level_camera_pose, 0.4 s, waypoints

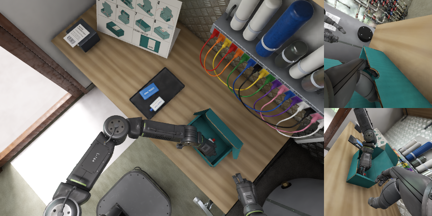R 304 905 -109, 7 96 27, -21 -25 95, 38, tips 13 14 104, 20 65 106, 5 65 105, -8 33 56, -18 33 50. L 219 1036 46, 31 91 27, -66 0 76, 45, tips 13 -10 104, 20 -68 105, 6 -68 105, -9 -35 49, -18 -33 45. Base. Camera 1059, 0 98 22, 100 0 0
R576726223507596527479475595038t500500500i500500500m500500500r500500500l500500500 L555759262531591527434500576045t500500500i500500500m500500500r500500500l500500500 B500500500

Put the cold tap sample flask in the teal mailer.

R576726223507596526480476595039 L555754261531591527434500576045r500501503l500500502
